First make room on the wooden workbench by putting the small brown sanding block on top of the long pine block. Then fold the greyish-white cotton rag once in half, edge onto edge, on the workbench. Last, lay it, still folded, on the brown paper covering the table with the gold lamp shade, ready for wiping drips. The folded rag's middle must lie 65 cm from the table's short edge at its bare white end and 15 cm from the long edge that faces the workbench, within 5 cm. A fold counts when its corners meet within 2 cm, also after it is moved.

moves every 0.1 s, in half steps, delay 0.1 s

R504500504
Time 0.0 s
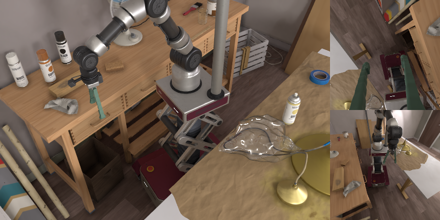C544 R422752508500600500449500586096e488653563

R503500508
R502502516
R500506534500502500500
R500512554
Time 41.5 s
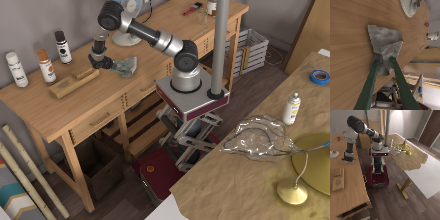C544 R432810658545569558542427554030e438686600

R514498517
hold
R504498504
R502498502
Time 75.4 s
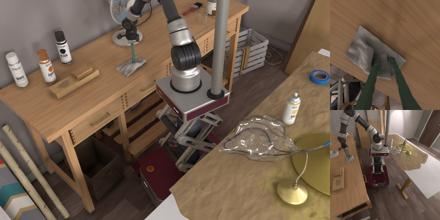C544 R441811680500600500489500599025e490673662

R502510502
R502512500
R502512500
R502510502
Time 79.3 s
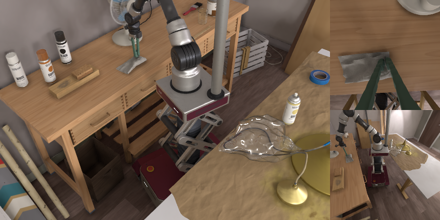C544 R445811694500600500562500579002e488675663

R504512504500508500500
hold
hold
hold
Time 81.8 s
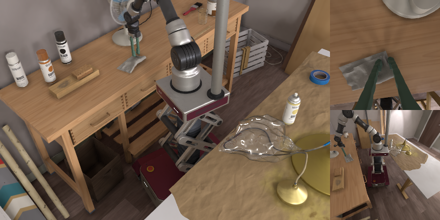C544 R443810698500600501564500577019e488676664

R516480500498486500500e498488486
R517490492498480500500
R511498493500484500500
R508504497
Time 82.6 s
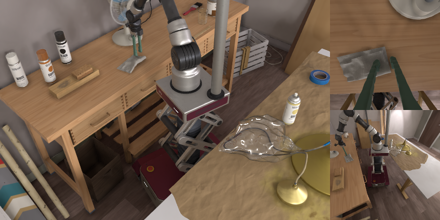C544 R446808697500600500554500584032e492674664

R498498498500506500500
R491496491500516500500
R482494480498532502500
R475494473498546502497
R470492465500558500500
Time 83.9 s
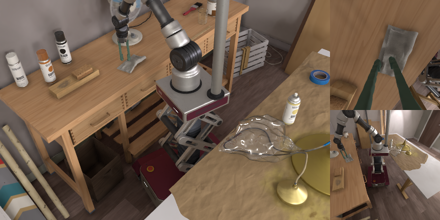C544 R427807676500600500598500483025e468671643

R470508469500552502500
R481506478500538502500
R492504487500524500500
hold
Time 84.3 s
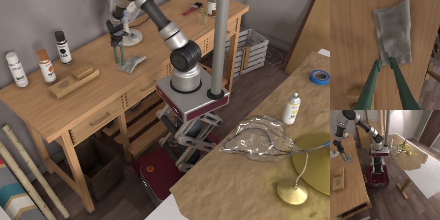C544 R421809670500600501586500449025e462672637

R500500500
hold
hold
hold
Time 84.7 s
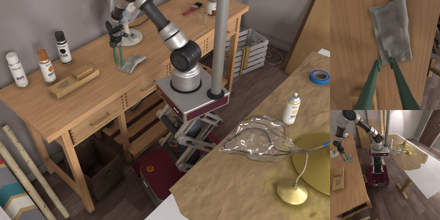C544 R420809669500600501585500448025e462672636

R500502500
R498506498498500500500
R496508496
R496508496
R498508498
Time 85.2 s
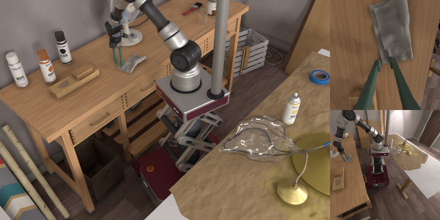C544 R419810669500600500585500448025e461673637

R500510500
R502510502
R502510502
R502510502
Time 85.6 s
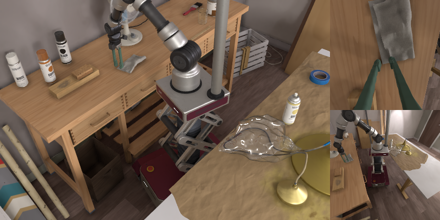C544 R419812668500600500585500448025e459675637

R502510502
R502510502
R502498500
R502498502
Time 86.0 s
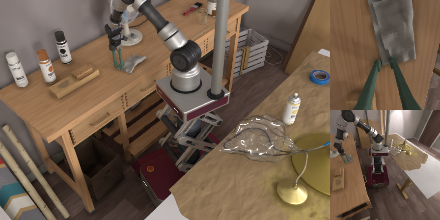C544 R419814668500600500585500448025e459675638

hold
hold
hold
hold
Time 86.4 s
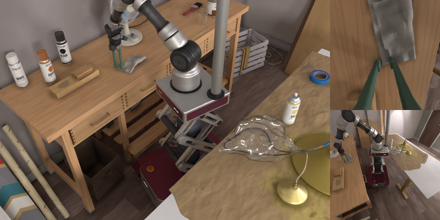C544 R419814668500600500585500448025e459675638

hold
R502502502
R502504502500500500475
R502504502
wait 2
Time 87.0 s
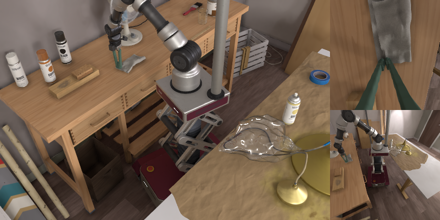C544 R419814668500600500585500448000e459675638

hold
hold
R502492502
R502482502
R502476502
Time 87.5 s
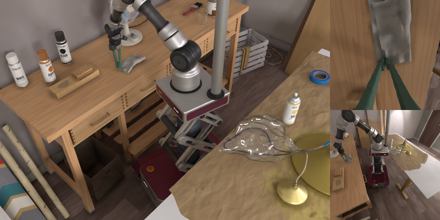C544 R419812669500600500585500448000e460674637

R502476502
R502484500
hold
hold
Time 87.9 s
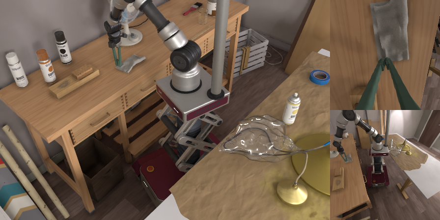C544 R419809668500600500585500448000e461672636

hold
R512500499498496500500
R521502492498490500500
R536502484500484500500
R544502479500478500500
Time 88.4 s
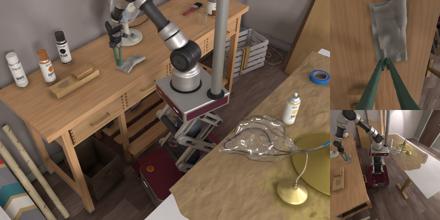C544 R423809666500600500589500454000e463671636

R538502482500480500500
R527502489500488500500
R513502494500494500500
R506500499
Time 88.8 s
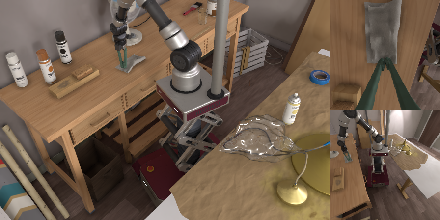C544 R428810663500600500593500464000e466668636

hold
hold
hold
R502504500
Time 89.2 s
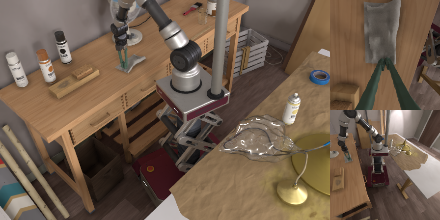C544 R428810663500600500593500464000e466668636

R502508496
R502508496
R504508496
R504510496
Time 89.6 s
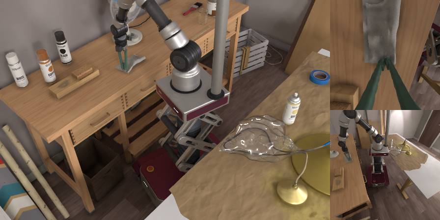C544 R428811662500600500593500464000e465669636

R504510496
R502510498
R502510500
R502510502
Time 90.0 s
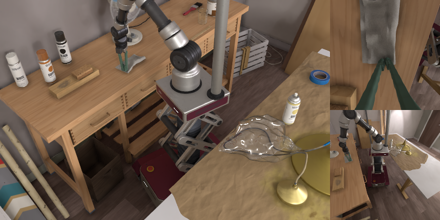C544 R428814661500600500593500464000e464670637

R502510502
R502498500
hold
R502502502
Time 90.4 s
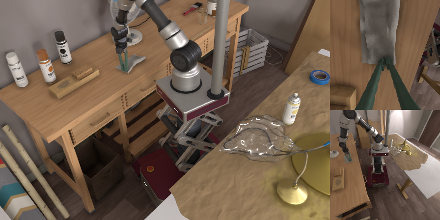C544 R428814661500600500593500464000e464670636

hold
hold
hold
R502492502
R502486502
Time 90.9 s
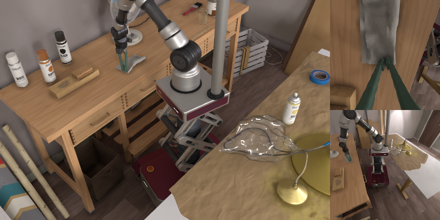C544 R428813661500600500593500464000e464670636

R502480502
R502478502
R502484502
hold
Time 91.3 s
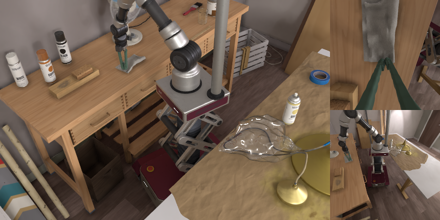C544 R428809661500600500593500464000e466667634

hold
hold
R499500506498504500500
R491502513498508498510
R480504520498516496508
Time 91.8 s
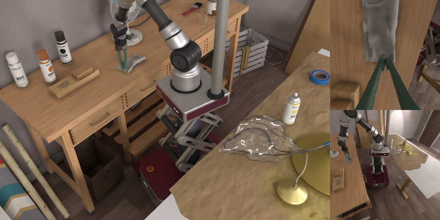C544 R427810663501600499592499460009e465668635

R471504527497522494509
R467504530495524494500
R469504530497524494504
R476504523498518496500
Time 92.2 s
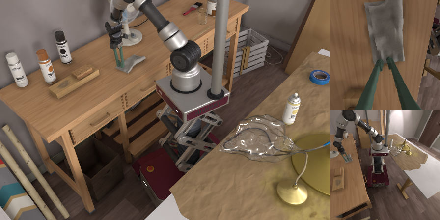C544 R420810668505600496584494446013e459675636

R485502514500512498500
R495500509500506500500
hold
hold
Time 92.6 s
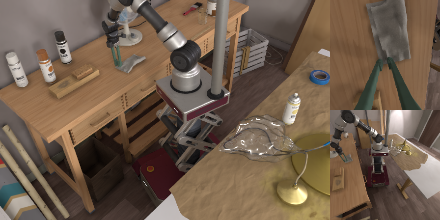C544 R418811670506600495581493441013e457677637

hold
R502500502
R502504502
R500508500
R498510500
R500508502
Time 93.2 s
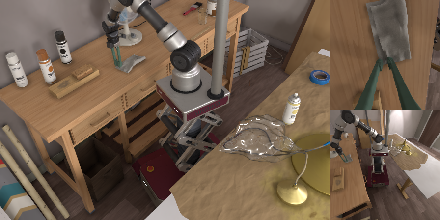C544 R418812670506600495581493442013e456678637

R502508502
R502508502
R502510502
R502510502
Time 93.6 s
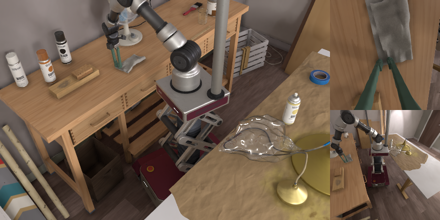C544 R418814670505600496581493442013e456679637

R502498500
hold
hold
R504500502
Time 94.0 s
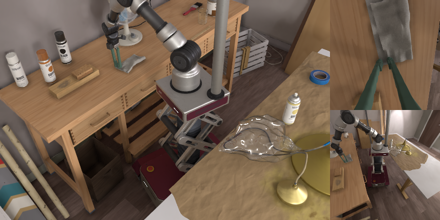C544 R417814670505600496581493442013e456678637

hold
hold
R502502502
R502504502500500500493
R502504502500500500494
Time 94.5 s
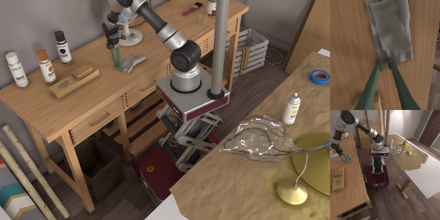C544 R418814670505600496581493442012e455679637

R502504502500500500494
hold
R502504502500500500495
hold
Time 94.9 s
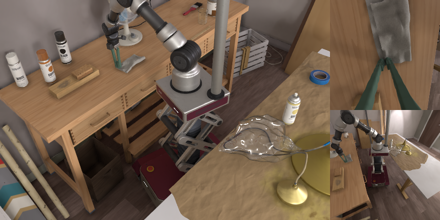C544 R418814670505600496581493442001e455679637

hold
hold
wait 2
R502498500
R502492500498500500516
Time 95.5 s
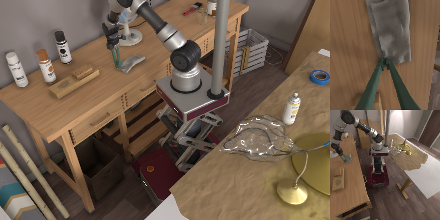C544 R418814670505600496581493442000e455678637

hold
R502496502
R502498502
R502496502
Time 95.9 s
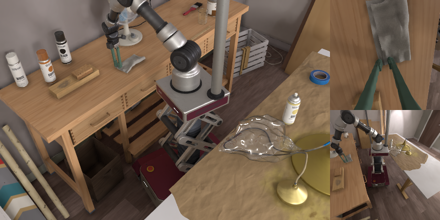C544 R418813670505600495581493442017e456678637

R502490502
R504482504500498500506
R510474513502492504500
R514474521505486508504
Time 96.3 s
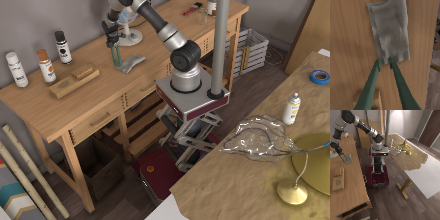C544 R418809671504600497583495445026e458676637

R516480520505484508500
R512488517505486506500
R507496509
hold
